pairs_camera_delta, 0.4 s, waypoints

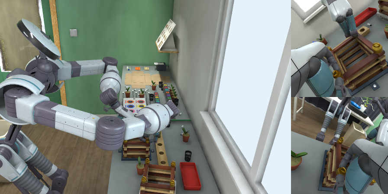R 12 267 1465, -3 91 41, -96 -14 23, 7, tips 24 38 133, 27 77 134, 9 54 91. L -120 212 1577, -4 90 43, -100 -6 2, 8, tips 25 -37 132, 27 -76 134, 9 -54 91. Base. Camera 976, 3 -91 -42

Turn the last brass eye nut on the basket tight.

R: position x=+2 y=-1 z=-1 rotation rx=-1.2 ry=+41.5 rz=+19.0 grip=-7 thumb thumb_x=+3 thumb_y=+16 thumb_z=-7 index index_x=+3 index_y=-15 index_z=-7 middle middle_x=+0 middle_y=+0 middle_z=-7 | L: position x=+2 y=-1 z=-1 rotation rx=-1.9 ry=+36.4 rz=+17.0 grip=-8 thumb thumb_x=+1 thumb_y=-18 thumb_z=-7 index index_x=+2 index_y=+14 index_z=-6 middle middle_x=+0 middle_y=+0 middle_z=-7 | base forward=+0 left=+0 turn_left=+0.0
